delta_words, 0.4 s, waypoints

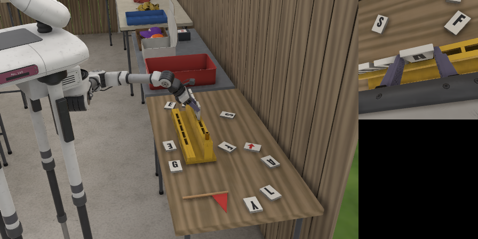R 69 934 1723, 64 76 15, 16 6 -99, 55. Base. Camera 1120, -1 51 86, 100 2 0

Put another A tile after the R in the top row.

R down 8 near 2 tipaway 0 close 10 B501500500
